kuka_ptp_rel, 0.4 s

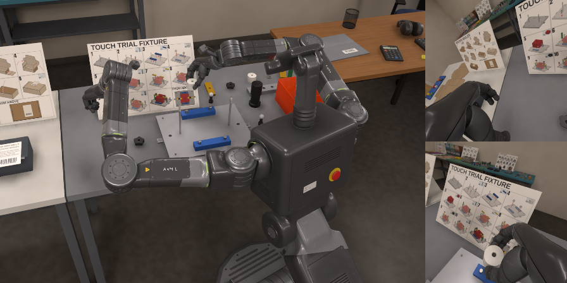R joints 114 17 -89 94 67 -69 100, 567 77 182, 6 45 -89, 99 -13 0, 34, tips 16 20 125, 24 69 125, 7 69 125, -11 43 56, -22 42 51. L joints 105 70 -66 97 66 -96 47, 523 451 212, 0 0 -100, -89 -45 0, 61, tips 15 -9 125, 24 -85 125, 6 -84 126, -10 -41 66, -22 -40 59. Torso joints 186. Base. Camera -594 756 1084, 62 -42 -67, -53 -85 4

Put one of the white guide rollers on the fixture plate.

R: PTP_REL {A1 1.95, A2 -9.43, A3 2.62, A4 -0.25, A5 1.41, A6 -2.33, A7 3.27}
R: GRIP(19.5)
R: SET_thumb({thumb_x -1.4, thumb_y 0.0, thumb_z 0.0})
L: PTP_REL {A1 -0.16, A2 -0.05, A3 -0.09, A4 0.04, A5 -0.07, A6 0.10, A7 0.11}
L: GRIP(60.2)
SET_torso({t1 1.0})
